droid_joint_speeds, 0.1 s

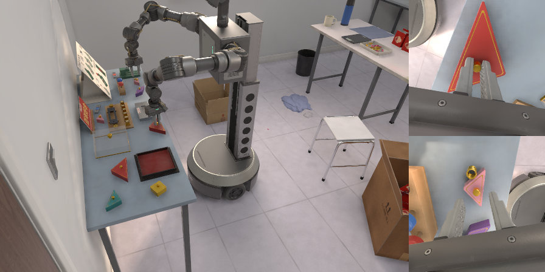R joints 103 46 -122 95 -67 7 33, 529 -391 80, 0 0 -100, -97 -26 0, 37. L joints 101 18 -127 103 -55 3 98, 504 170 42, 1 0 -100, 96 26 0, 12. Torso joints 669. Base. Camera 709 1597 1096, -25 -73 -63, -95 33 0

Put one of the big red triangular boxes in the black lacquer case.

[0.00, 0.00, 0.00, 0.01, 0.00, 0.00, 0.00, 0.67, 0.11, 0.03, 0.05, 0.08, -0.07, 0.08, 0.04, 1.00, 0.001, 0.000, 0.000, 0.00]
